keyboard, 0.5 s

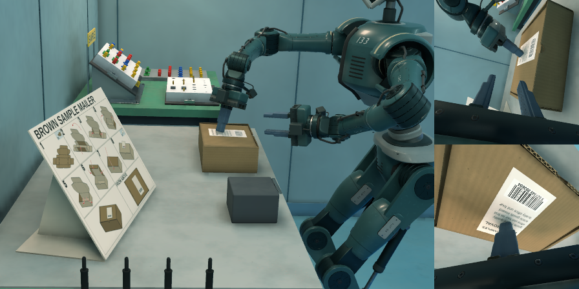R 32 504 1787, -23 94 -26, 75 0 -66, 0. L 169 455 1683, -90 10 43, 11 99 2, 40. Base. Camera 1398, 1 30 95, 100 -4 0

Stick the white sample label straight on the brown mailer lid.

R> d27 r7 w1
